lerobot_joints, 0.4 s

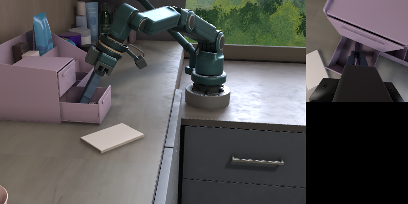R joints -20 60 31 -21 68 52, 495 61 26, 45 -19 -87, -45 -89 -4, 15. Camera 889 829 369, -58 -73 -37, -79 62 1
{"j1.pos": -20.3, "j2.pos": 60.1, "j3.pos": 31.2, "j4.pos": -21.1, "j5.pos": 67.9, "j6.pos": 52.1, "grip.pos": 19}

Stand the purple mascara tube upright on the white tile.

{"j1.pos": -11.0, "j2.pos": 54.3, "j3.pos": 28.8, "j4.pos": 0.3, "j5.pos": 71.0, "j6.pos": 28.6, "grip.pos": 17}
